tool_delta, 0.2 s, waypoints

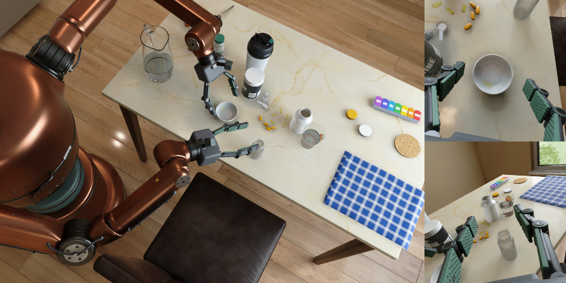R 168 1020 489, 90 24 37, 38 0 -93, 70. L 107 1132 683, 37 85 -38, -71 0 -70, 106. Camera 1209, 5 91 42, 100 -6 0

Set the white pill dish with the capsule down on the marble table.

R500500500 L506500446500500500500
